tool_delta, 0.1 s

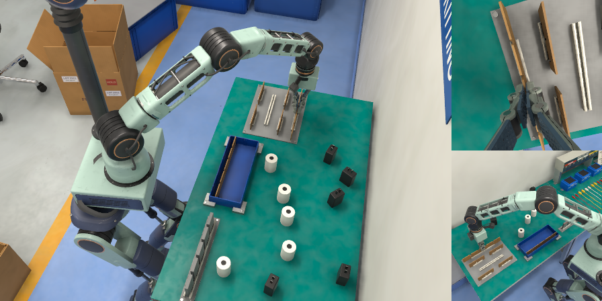R 260 1150 1106, 0 100 0, -96 0 26, 2. Base. Camera 2000, 0 79 62, 100 0 0

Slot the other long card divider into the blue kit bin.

R505503471500500500498 B500500500
